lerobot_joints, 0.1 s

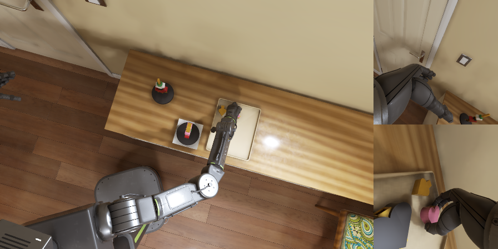R joints -10 57 2 53 39 -20 -7, 340 -736 21, -12 -49 -86, 97 -25 0, 38, tips 13 14 104, 20 65 105, 5 64 105, -8 33 53, -18 33 48. L joints 77 41 -54 106 72 -64 96, 564 38 490, 2 -85 -53, -97 -15 20, 81, tips 13 10 103, 18 -89 104, 3 -89 105, -11 -90 102, -24 -88 86. Torso joints 811. Base. Camera 192 -432 1357, 12 -4 -99, -27 -96 1
{"right_j1.pos": -10.1, "right_j2.pos": 56.7, "right_j3.pos": 1.6, "right_j4.pos": 53.2, "right_j5.pos": 38.5, "right_j6.pos": -19.9, "right_j7.pos": -7.2, "right_grip.pos": 47, "right_thumb_x.pos": 13.0, "right_thumb_y.pos": 14.1, "right_thumb_z.pos": 104.1, "right_index_x.pos": 20.3, "right_index_y.pos": 64.8, "right_index_z.pos": 105.0, "right_middle_x.pos": 5.3, "right_middle_y.pos": 64.4, "right_middle_z.pos": 104.9, "right_ring_x.pos": -8.3, "right_ring_y.pos": 33.5, "right_ring_z.pos": 53.0, "right_little_x.pos": -17.5, "right_little_y.pos": 32.9, "right_little_z.pos": 48.0, "left_j1.pos": 77.4, "left_j2.pos": 40.7, "left_j3.pos": -54.1, "left_j4.pos": 106.3, "left_j5.pos": 71.8, "left_j6.pos": -64.1, "left_j7.pos": 96.1, "left_grip.pos": 100, "left_thumb_x.pos": 12.6, "left_thumb_y.pos": 10.3, "left_thumb_z.pos": 103.3, "left_index_x.pos": 17.8, "left_index_y.pos": -89.0, "left_index_z.pos": 104.3, "left_middle_x.pos": 3.4, "left_middle_y.pos": -89.5, "left_middle_z.pos": 105.3, "left_ring_x.pos": -10.6, "left_ring_y.pos": -90.1, "left_ring_z.pos": 102.1, "left_little_x.pos": -23.6, "left_little_y.pos": -87.9, "left_little_z.pos": 85.7, "t1.pos": 811.4, "forward.pos": 0.0, "left.pos": 0.0, "turn_left.pos": 0.0}

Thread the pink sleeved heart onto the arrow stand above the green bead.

{"right_j1.pos": -10.7, "right_j2.pos": 57.0, "right_j3.pos": 1.8, "right_j4.pos": 53.6, "right_j5.pos": 39.3, "right_j6.pos": -19.8, "right_j7.pos": -7.1, "right_grip.pos": 28, "right_thumb_x.pos": 15.0, "right_thumb_y.pos": 36.8, "right_thumb_z.pos": 99.2, "right_index_x.pos": 19.0, "right_index_y.pos": 52.1, "right_index_z.pos": 103.0, "right_middle_x.pos": 5.2, "right_middle_y.pos": 52.6, "right_middle_z.pos": 101.9, "right_ring_x.pos": -8.3, "right_ring_y.pos": 33.4, "right_ring_z.pos": 51.0, "right_little_x.pos": -17.2, "right_little_y.pos": 32.9, "right_little_z.pos": 46.2, "left_j1.pos": 77.4, "left_j2.pos": 40.7, "left_j3.pos": -54.1, "left_j4.pos": 106.3, "left_j5.pos": 71.8, "left_j6.pos": -64.1, "left_j7.pos": 96.1, "left_grip.pos": 100, "left_thumb_x.pos": 12.6, "left_thumb_y.pos": 10.3, "left_thumb_z.pos": 103.3, "left_index_x.pos": 17.8, "left_index_y.pos": -89.0, "left_index_z.pos": 104.3, "left_middle_x.pos": 3.4, "left_middle_y.pos": -89.5, "left_middle_z.pos": 105.3, "left_ring_x.pos": -10.6, "left_ring_y.pos": -90.1, "left_ring_z.pos": 102.1, "left_little_x.pos": -23.6, "left_little_y.pos": -87.9, "left_little_z.pos": 85.8, "t1.pos": 811.4, "forward.pos": 0.0, "left.pos": 0.0, "turn_left.pos": 0.0}
